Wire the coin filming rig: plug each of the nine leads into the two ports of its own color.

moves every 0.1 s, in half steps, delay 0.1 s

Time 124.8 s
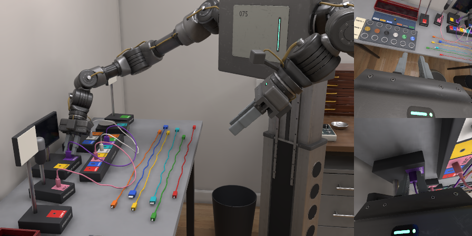C518 R396643589485581443598503480020e455568660 L526570450430570512517500599030e630544436

hold
hold
R498502499500500500510
hold
hold
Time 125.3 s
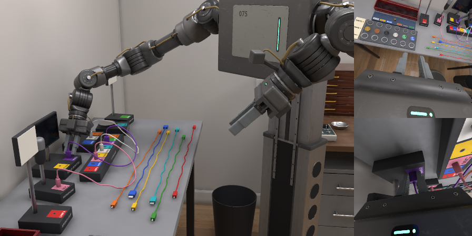C518 R396643589486581443598503480024e455568660 L526570450430570512517500599030e630544436

hold
R501498503
R506488510503500499500
R511474519
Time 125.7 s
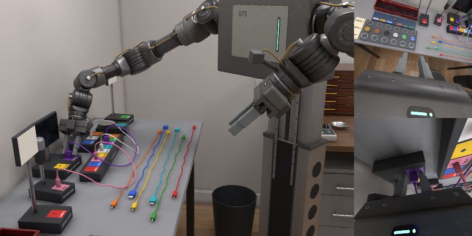C518 R396642590486581443598503480030e455568661 L526570450430570512517500599030e630544436

R517448535
R522426551
R526408557492500503500
R529404551482500505500
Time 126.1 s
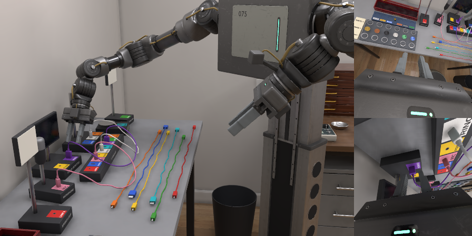C518 R400629598485581443598503479030e458559674 L526570450430570512517500599030e630544436

R529398542477500507500
R527402533475500506500
R523414522479498503500
R518434513486498502500
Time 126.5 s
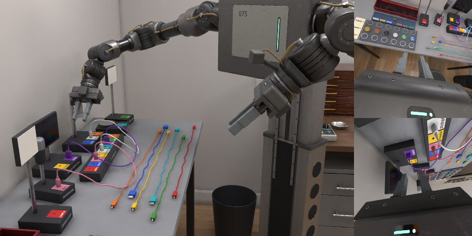C518 R405610606482571432598504479030e465543691 L526570450430570512517500599030e630544436

R511462505
R504486502
R500500500498500499500
hold
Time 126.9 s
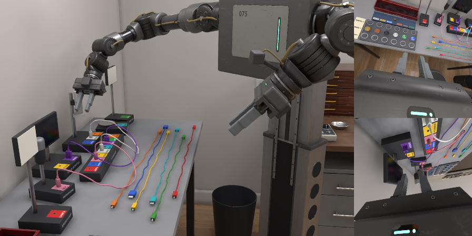C518 R406605606482569430598504479030e465536693 L526570449430570512517500599030e630544436

hold
hold
R509486486500488513500
R516470470501474527500
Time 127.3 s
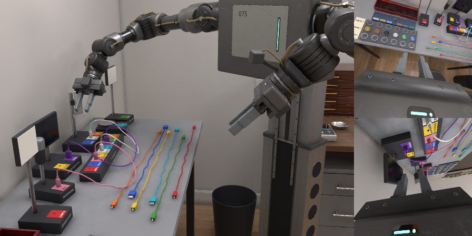C518 R407605606482568429598506481030e465535693 L526570450430570512517500599030e630544436

R526452455500454547500
R533444445499442562500
R535444441501434572500
R534448443502436574500
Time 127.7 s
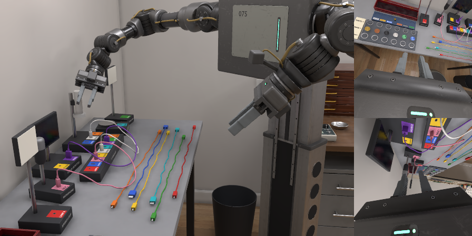C518 R412596597484562424592538511030e465532693 L526570450430570512517500599030e630544436

R532452447501436576500
R531458448502438579500
R530462450505438578500
R529462449507440579500
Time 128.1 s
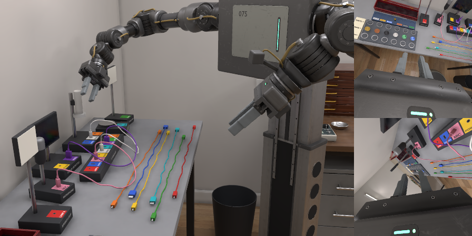C518 R419586585488556418540578547030e464534692 L526570450430570512517500599030e630544436

R529464449509440579500
R530468450510440580500
R533470449513438579500
R533470449514438578500
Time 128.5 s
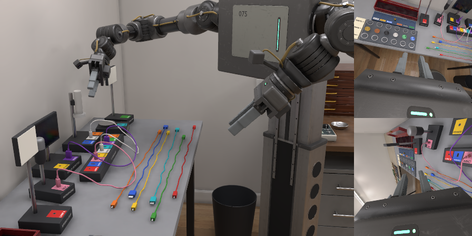C518 R424580576491556417482581556030e462539689 L526570450430570512517500599030e630544436

R535472446517438577500
R536476444517436575500
R537476440517434575500
R538478438517434570500
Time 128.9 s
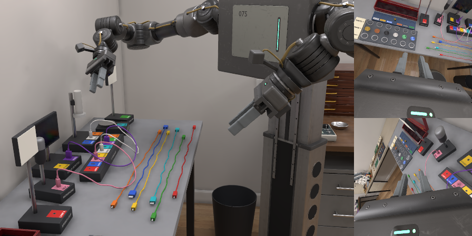C518 R432574564496562422418543538030e453547675 L526570450430570512517500599030e630544436

R538480438518438564500
R536484442516446554500e456492410
R531488453512458539500e467478435
R523492465508472526500e478474458
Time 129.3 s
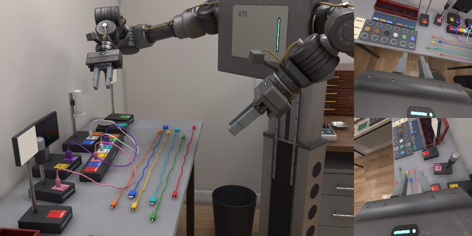C518 R438571554499569427401508509030e446547661 L526570449430570512517500599030e630544436

R512496484503486512500e490484480
R504498495e496494494
hold
hold
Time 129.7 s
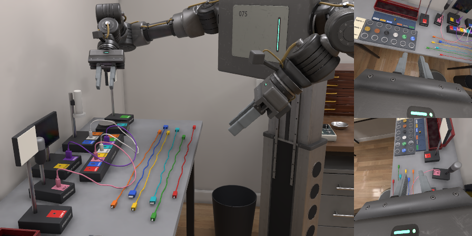C518 R441570550500570429400499499030e443543655 L526570450430570512517500599030e630544436

R500500500
B500500496
B500500484
B500500466
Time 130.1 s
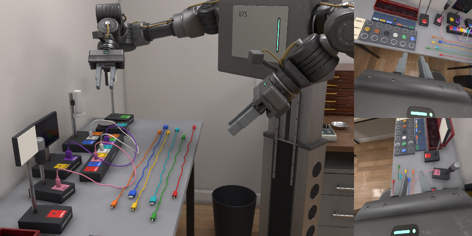C518 R440570551500570429400499500030e444543656 L525570450430570513518500598030e630544435

R497500505 L496500505 B500500450
B500500439
B500500433
R501500503 B500500433
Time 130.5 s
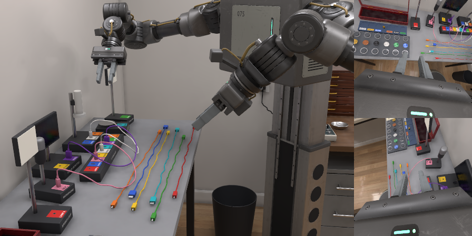C518 R436570578487570430402500518030e459543681 L501570464433570525535500594030e601544430

B500500439
B500500449
B500500464
B500500481
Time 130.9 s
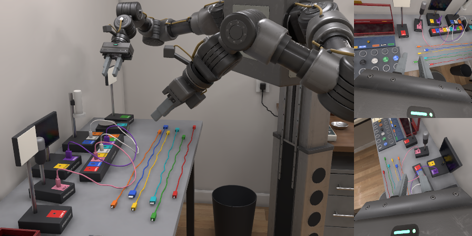C518 R436570601477570433405500532030e472543697 L484570477438570534548500588030e580544430

R500500496 L502500496
R501500494 L503500495
hold
hold
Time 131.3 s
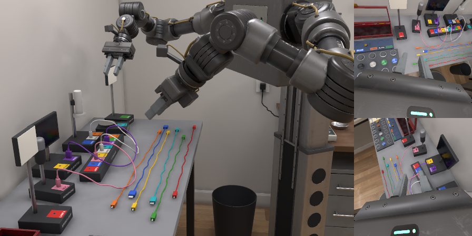C518 R437570603476570433406500534030e476544701 L482570479438570535550500587030e575544430

hold
R501502498500500500503
R503510479
R506522454498498499500
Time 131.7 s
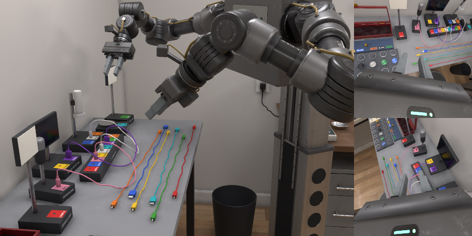C518 R437571603476570433406500534030e475544701 L482570479438570535550500587030e575544430

R511542421497496501500
R515556399495494502500
R518562382495492502500
R518562382495492502500
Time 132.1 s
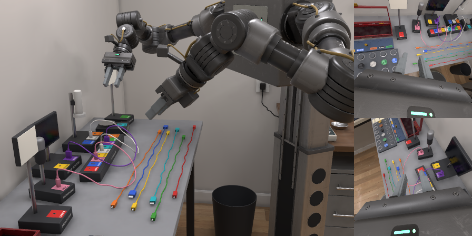C518 R439579586478569431405500531033e471551691 L482570479438570535550500587030e575544430

R519560381493492501500
R519562381493492501500
R519562381493490501500
R518562384492490503500
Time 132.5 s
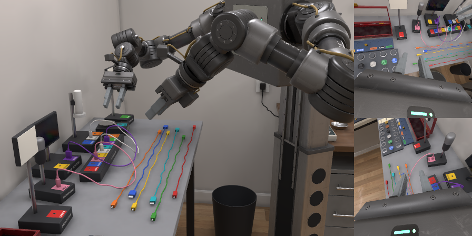C518 R443593559482565426403501524033e467566668 L482570479438570535550500587030e575544430

R517566386492492503500
R517574391492492503500
R512584400492492503500
R510598414492492503500
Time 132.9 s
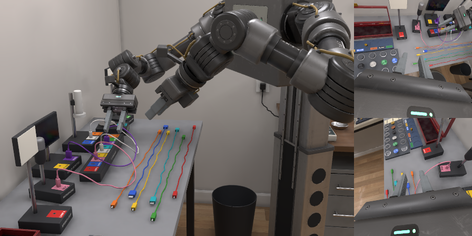C518 R446608537486561422402501518033e471578651 L482570479438570535550500587030e575544430

R505610429493494501500
R502616439493494501500
R499610455495496502500
R498598468
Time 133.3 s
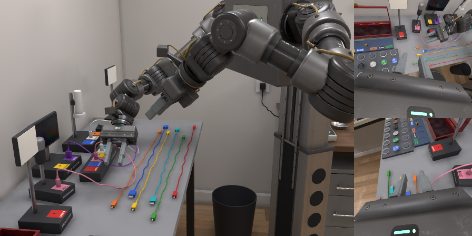C518 R447630524490558419401501513033e477586639 L482570479438570535550500587030e575544430

R498576481
R498550490
R499526497
hold
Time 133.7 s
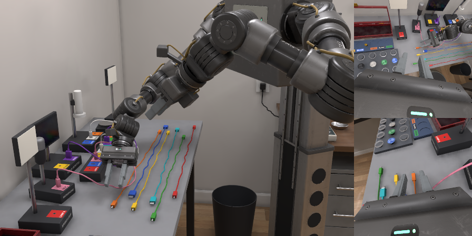C518 R447641521489557419401500513033e480589633 L482570479438570535550500587030e575544430

hold
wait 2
R502508492500502500488
R502516486
R506526478500504500500
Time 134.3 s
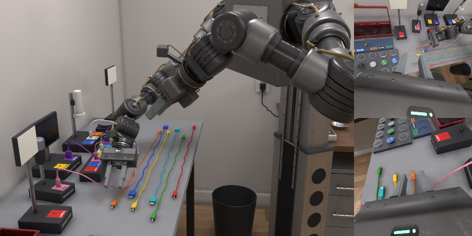C518 R447643521489557419401500514033e481590632 L482570479438570535550500587030e575544430

R502532477499506502500
R502536481
R499532488
R499524493
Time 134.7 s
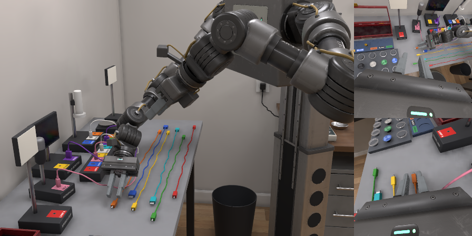C518 R447649516486557419401500517021e484591626 L482570479438570535550500587030e575544430

R499516497
hold
R502504501
hold
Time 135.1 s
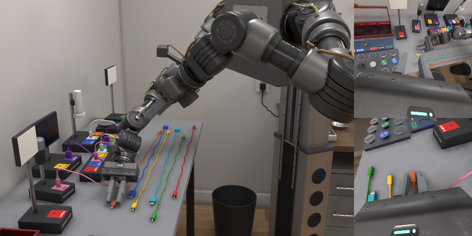C518 R447652516486557419401500517021e485591625 L482570479438570535550500587030e575544430

R500500500500500500479
hold
hold
hold
hold
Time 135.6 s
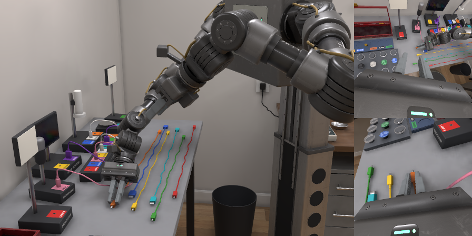C518 R447652516486557419401500517012e485591625 L482570479438570535550500587030e575544430

hold
hold
hold
R500476500
R502450501499502497500
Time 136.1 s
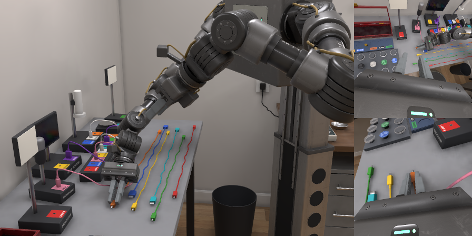C518 R447652516486557419401500517012e485591625 L482570479438570535550500587030e575544430

R499412506497514488500e489498537
R496390518492526476500e495504548
R491386547484536464500e503514568
R485402577479544455500
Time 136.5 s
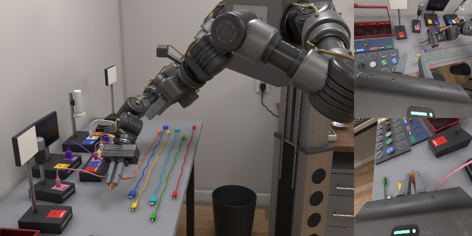C518 R447631519482555419406515531012e483592635 L482570479438570536550500587030e575544430

R482420598478548449500
R481434604475550446500
R482448602475548446500
R482454598473548445500
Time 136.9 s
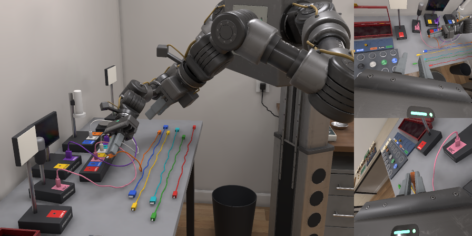C518 R444618537474551418429547552012e486595649 L482570479438570535550500587030e575544430

R483460596474548443500
R485464597472548442500
R485468597474548443500
R483472596475548441500e529500560
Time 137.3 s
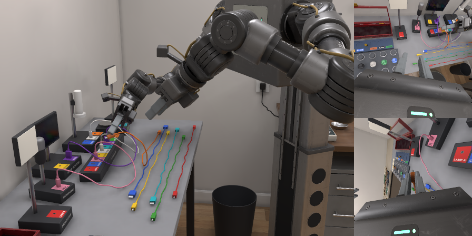C518 R440609559464547419478580556012e494597667 L482570479438570536550500587030e575544430

R483476596473548441500
R485480597474548439500
R485484597476548440500
R485486597476550440500
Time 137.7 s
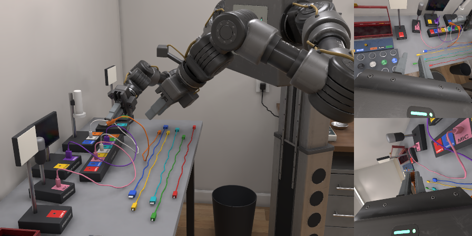C518 R437605578458549424530587540012e498595680 L482570479438570536550500587030e575544430

R485490597477550440500
R485492597477552440500
R485498601479554441500
R487502602481556442500
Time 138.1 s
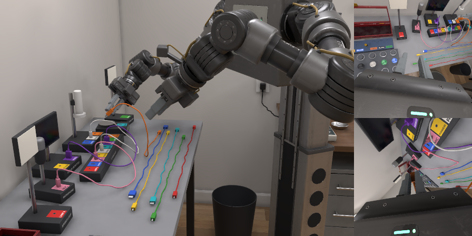C518 R434603598453556432571570509012e500589692 L482570479438570535550500587030e575544430

R485506606483558443500
R486510609484560446500
R484514612485562448500
R486520613486562451500e512462545
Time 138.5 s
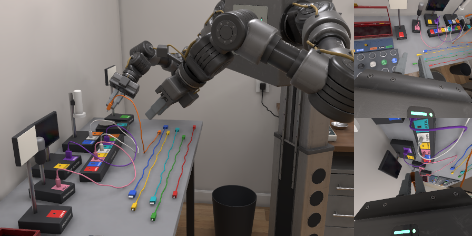C518 R431605620451567444587538469012e501579703 L482570479438570535550500587030e575544430

R484532617487564454500e517470539
R484548617489566457500
R488576599491564463500
R492600572491560467500
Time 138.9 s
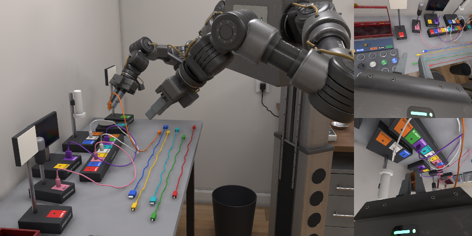C518 R428612640451576458575512435012e504575709 L482570479438570535550500587030e575544430

R498610537493544477500
R500602513497528488500
R502580501500512496500
R501554498
